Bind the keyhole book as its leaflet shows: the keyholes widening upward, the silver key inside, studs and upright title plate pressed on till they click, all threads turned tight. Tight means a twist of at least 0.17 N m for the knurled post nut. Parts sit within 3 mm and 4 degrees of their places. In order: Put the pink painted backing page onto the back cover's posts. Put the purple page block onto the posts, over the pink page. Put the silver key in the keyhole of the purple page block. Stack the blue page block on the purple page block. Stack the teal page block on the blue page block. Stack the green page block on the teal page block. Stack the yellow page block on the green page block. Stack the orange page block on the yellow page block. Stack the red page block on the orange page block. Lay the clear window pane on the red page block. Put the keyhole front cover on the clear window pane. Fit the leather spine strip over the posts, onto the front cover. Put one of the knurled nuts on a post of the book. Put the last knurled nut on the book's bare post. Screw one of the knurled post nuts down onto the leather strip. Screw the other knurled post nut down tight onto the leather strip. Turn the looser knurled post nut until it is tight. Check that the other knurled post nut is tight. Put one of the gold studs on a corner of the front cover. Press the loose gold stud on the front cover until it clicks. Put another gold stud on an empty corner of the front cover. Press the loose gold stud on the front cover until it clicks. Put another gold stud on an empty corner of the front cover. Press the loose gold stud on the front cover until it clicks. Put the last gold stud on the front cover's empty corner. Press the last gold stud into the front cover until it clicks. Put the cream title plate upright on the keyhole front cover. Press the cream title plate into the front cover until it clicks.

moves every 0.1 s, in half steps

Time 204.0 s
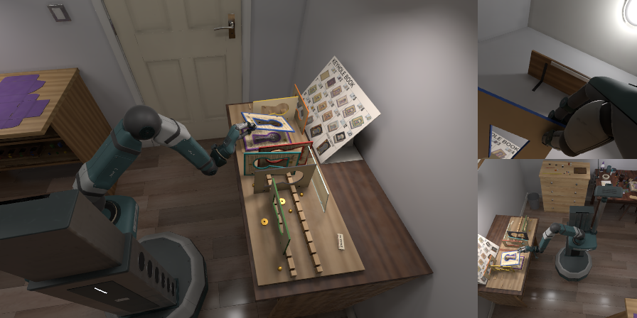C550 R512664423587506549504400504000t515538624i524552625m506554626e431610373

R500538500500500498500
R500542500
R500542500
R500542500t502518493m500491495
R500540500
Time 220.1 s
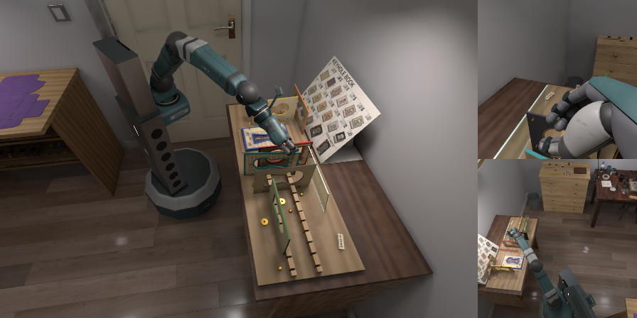C550 R545650385564576505510498401020t515530625i524564625m507564625e443603472

R500500500 B501500499
B508500499
B517500500
B519500500
B512500500
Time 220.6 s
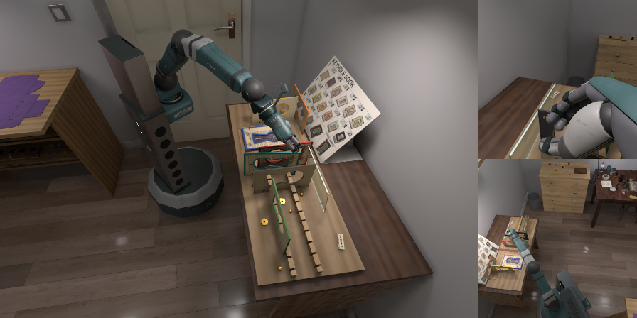C550 R550651390564577505510498401020t515530625i524564625m507564625e447603476

hold
R497500497
hold
hold
hold
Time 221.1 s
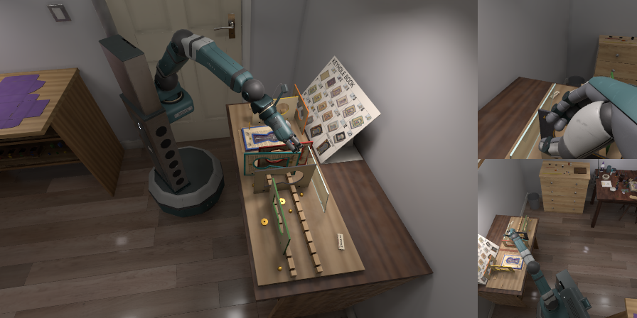C550 R549651390564577505510498401020t515530625i524564625m507564625e447603476

R500518500t500502499i500498500m500498500
R500538500t500506499i500499500
R499546498t500502499i500498500
R499546498t500506499m499498500
R498538500t500498500m499500500
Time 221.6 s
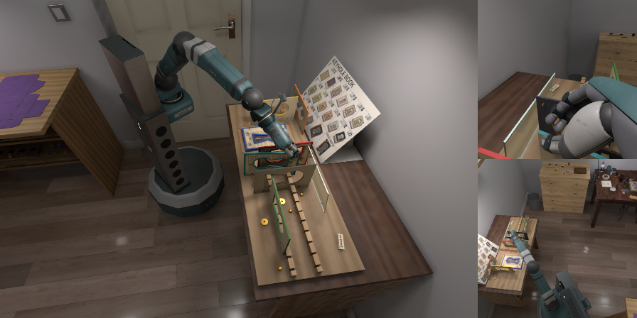C550 R549660389564577505510498401012t515535624i524562625m506561625e448604475

R500532500
R500526500
R500524500
R500516502
hold
